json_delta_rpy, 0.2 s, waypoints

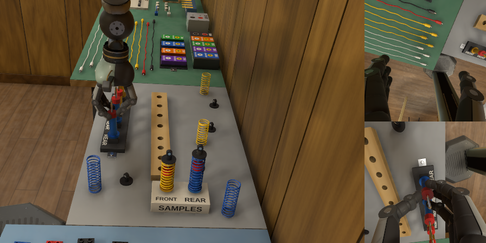R 404 -181 928, -5 1 -100, -96 27 5, 17, tips 0 -14 143, 23 9 144, 0 21 147, -23 8 144. L 445 276 1079, 0 0 -100, 0 -100 0, 126, tips 0 76 145, 23 -74 147, 0 -74 147, -23 -74 147. Base. Camera 312 -1001 1451, 27 79 -55, 96 -27 8

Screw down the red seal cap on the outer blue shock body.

{"right": {"position": {"x": -0.5, "y": -1.9, "z": 0.0}, "rotation": {"roll": 0.0, "pitch": 0.1, "yaw": -29.2}, "grip": 0.02, "thumb": {"thumb_x": 0.0, "thumb_y": 9.8, "thumb_z": -4.4}, "index": {"index_x": 0.0, "index_y": 0.0, "index_z": -0.1}, "middle": {"middle_x": 0.0, "middle_y": -17.9, "middle_z": -6.0}, "ring": {"ring_x": 0.0, "ring_y": -1.4, "ring_z": 0.0}}, "left": {"position": {"x": 0.7, "y": 0.1, "z": -0.1}, "rotation": {"roll": 0.0, "pitch": -0.1, "yaw": 0.0}}, "base": {"forward": -0.3, "left": -0.3, "turn_left": 0.0}}
